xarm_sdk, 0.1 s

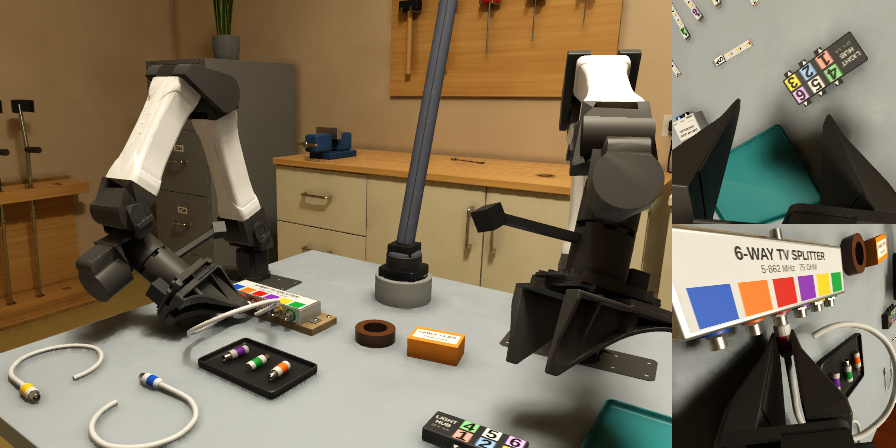R 236 -173 28, -27 75 -60, 5 64 77, 13. L 330 298 107, 46 -4 -89, -70 -63 -33, 75. Camera 851 405 354, -82 -53 -23, -54 84 0
right.set_servo_cartesian([235.7, -173.0, 28.1, 128.2, -12.2, -169.8])
right.set_gripper_position(144)
left.set_servo_cartesian([330.3, 298.4, 106.8, -159.5, -18.5, -55.1])
left.set_gripper_position(850)

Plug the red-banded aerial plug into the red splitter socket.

right.set_servo_cartesian([235.7, -173.0, 28.2, 128.3, -11.9, -169.8])
right.set_gripper_position(90)
left.set_servo_cartesian([330.3, 298.4, 106.7, -159.5, -18.5, -55.2])
